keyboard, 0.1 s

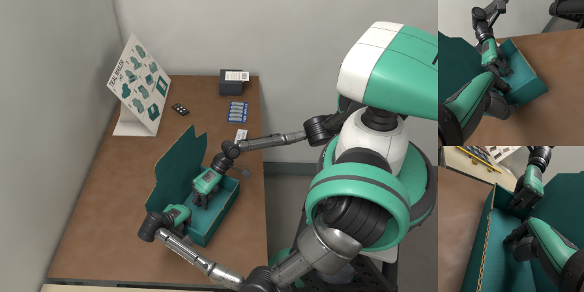R -69 1012 720, -14 98 -13, -73 -19 -66, 0, tips 14 50 117, 25 50 126, 3 51 122, -10 42 60, -22 41 54. L -131 987 609, 2 99 11, -46 11 -88, 7, tips 15 -28 124, 24 -50 126, 6 -51 126, -10 -41 57, -21 -39 58. Base. Camera 1028, -1 71 71, 100 2 0

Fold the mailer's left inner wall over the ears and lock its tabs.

L> r5 x2 thumb 0 2 0 index 1 -1 1 middle 0 0 1 ring 0 0 -2
